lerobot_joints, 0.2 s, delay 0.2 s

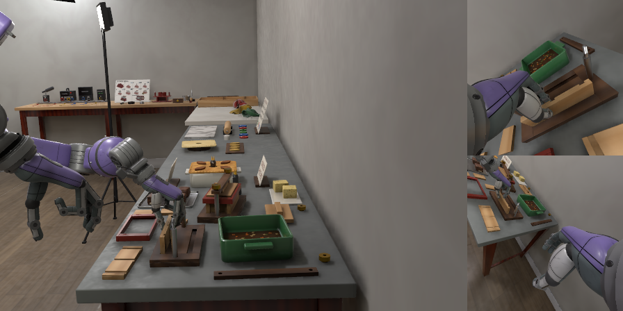R joints 97 75 -46 114 92 -79 7, 468 -284 218, 0 0 -100, 86 52 0, 67, tips 15 6 124, 24 87 126, 6 88 125, -10 40 66. L joints 87 45 -61 106 44 -79 56, 576 162 56, 1 -5 -100, -100 -2 -1, 7, tips 15 -33 125, 23 -54 126, 6 -56 126, -10 -43 56. Torso joints 433. Base. Camera 764 -1039 490, -1 98 -20, 100 0 -3
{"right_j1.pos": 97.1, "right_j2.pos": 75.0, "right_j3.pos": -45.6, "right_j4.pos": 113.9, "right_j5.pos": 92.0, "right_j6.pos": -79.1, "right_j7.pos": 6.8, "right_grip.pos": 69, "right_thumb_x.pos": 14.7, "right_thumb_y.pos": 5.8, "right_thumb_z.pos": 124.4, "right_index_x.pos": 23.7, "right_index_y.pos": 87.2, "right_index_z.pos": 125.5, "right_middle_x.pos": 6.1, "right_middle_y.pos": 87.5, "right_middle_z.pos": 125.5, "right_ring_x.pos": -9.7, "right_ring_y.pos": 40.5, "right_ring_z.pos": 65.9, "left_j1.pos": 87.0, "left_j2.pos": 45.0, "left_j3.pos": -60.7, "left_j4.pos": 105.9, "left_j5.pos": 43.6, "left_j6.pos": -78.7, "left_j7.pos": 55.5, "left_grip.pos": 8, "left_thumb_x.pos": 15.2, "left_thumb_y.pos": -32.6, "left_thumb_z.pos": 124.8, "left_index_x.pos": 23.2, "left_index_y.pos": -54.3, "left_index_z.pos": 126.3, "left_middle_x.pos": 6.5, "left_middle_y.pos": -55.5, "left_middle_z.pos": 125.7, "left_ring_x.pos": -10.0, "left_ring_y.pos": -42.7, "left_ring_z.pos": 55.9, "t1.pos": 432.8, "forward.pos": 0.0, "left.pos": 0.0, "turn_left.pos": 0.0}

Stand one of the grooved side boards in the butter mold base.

{"right_j1.pos": 98.0, "right_j2.pos": 66.1, "right_j3.pos": -53.0, "right_j4.pos": 124.8, "right_j5.pos": 75.1, "right_j6.pos": -80.1, "right_j7.pos": 33.5, "right_grip.pos": 73, "right_thumb_x.pos": 14.7, "right_thumb_y.pos": 3.8, "right_thumb_z.pos": 124.4, "right_index_x.pos": 23.7, "right_index_y.pos": 89.1, "right_index_z.pos": 125.5, "right_middle_x.pos": 6.1, "right_middle_y.pos": 89.5, "right_middle_z.pos": 125.5, "right_ring_x.pos": -9.8, "right_ring_y.pos": 41.0, "right_ring_z.pos": 65.5, "left_j1.pos": 87.1, "left_j2.pos": 45.1, "left_j3.pos": -60.6, "left_j4.pos": 105.9, "left_j5.pos": 43.8, "left_j6.pos": -78.8, "left_j7.pos": 55.4, "left_grip.pos": 12, "left_thumb_x.pos": 15.2, "left_thumb_y.pos": -30.1, "left_thumb_z.pos": 124.9, "left_index_x.pos": 23.5, "left_index_y.pos": -57.3, "left_index_z.pos": 126.6, "left_middle_x.pos": 6.6, "left_middle_y.pos": -58.1, "left_middle_z.pos": 125.8, "left_ring_x.pos": -10.0, "left_ring_y.pos": -42.7, "left_ring_z.pos": 55.8, "t1.pos": 432.1, "forward.pos": 0.1, "left.pos": 0.1, "turn_left.pos": 0.0}
